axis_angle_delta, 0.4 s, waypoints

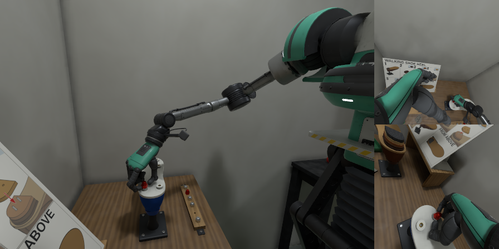R 523 -248 167, -1 -1 -100, 79 62 -2, 13, tips 17 27 106, 17 66 108, 6 43 74, -10 41 65, -21 39 59. L 498 30 646, -4 -73 -68, -93 -23 29, 96, tips 15 12 123, 21 -106 124, 4 -106 125, -13 -107 122, -28 -104 102. Base. Camera 514 262 494, -23 -94 -24, -97 23 2

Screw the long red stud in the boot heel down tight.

right position: 0.2 0.2 0.0; rotation: 0.02 0.00 1.00 43.3; gripper: 1.1; thumb: 0.0 0.2 0.0; index: 0.0 0.0 0.0; middle: 0.0 0.0 0.1; ring: 0.0 -0.1 0.1; little: 0.0 0.0 0.1
left position: 0.0 0.0 0.0
